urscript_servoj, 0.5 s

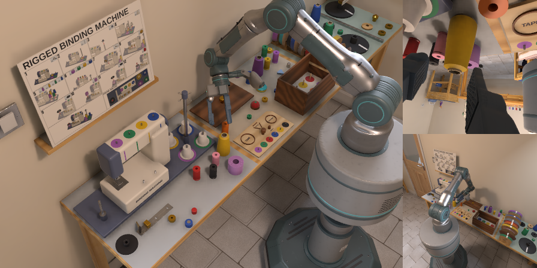R joints -24 56 89 33 78 -150, 406 310 123, -73 26 -64, -40 -91 9, 50. Torso joints 188. Base. Camera -546 1018 1341, 57 -36 -74, -53 -85 0
servoj([-0.4170, 0.9759, 1.5576, 0.5693, 1.3623, -2.6166])
rq_move(112)
set_torso([0.188])
set_base([0.000, 0.000, 0.0000])

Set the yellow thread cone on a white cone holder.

servoj([-0.4459, 0.9870, 1.6168, 0.6004, 1.2942, -2.6419])
set_base([0.000, 0.000, 0.0001])
